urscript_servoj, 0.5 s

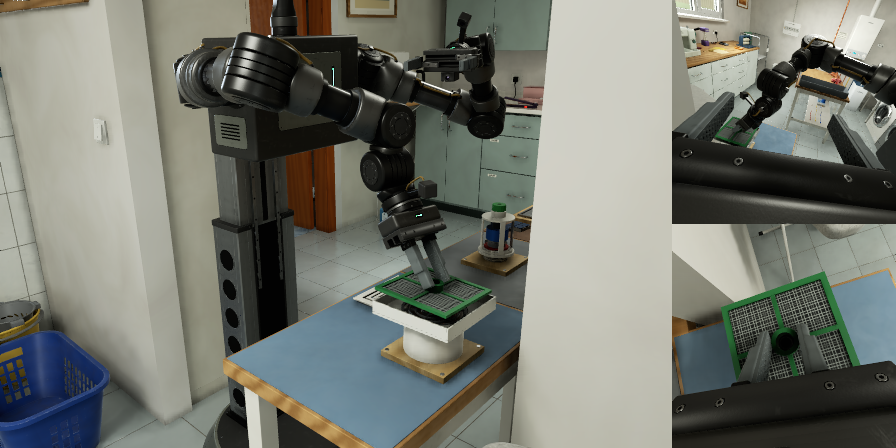R joints 98 25 -116 102 -64 -34 -9, 634 -218 997, 58 -11 -81, -12 -99 6, 31. L joints 56 41 -21 138 -54 3 -80, 429 75 1324, 22 -97 -7, -98 -21 -2, 110. Torso joints 818. Base. Camera 1105 -961 1389, -65 69 -32, 74 68 -2
servoj([1.7024, 0.4333, -2.0329, 1.7768, -1.1100, -0.5961, -0.1613]) # right
rq_move(183) # right
servoj([0.9800, 0.7073, -0.3600, 2.4000, -0.9348, 0.0437, -1.3948]) # left
rq_move(0) # left
set_torso([0.818])
set_base([0.000, 0.000, 0.0000])

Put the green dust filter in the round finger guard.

servoj([1.6755, 0.4254, -2.0370, 1.7533, -1.0842, -0.6151, -0.1784]) # right
rq_move(193) # right
servoj([0.9796, 0.7082, -0.3591, 2.4009, -0.9343, 0.0442, -1.3942]) # left
set_base([0.000, 0.000, 0.0003])
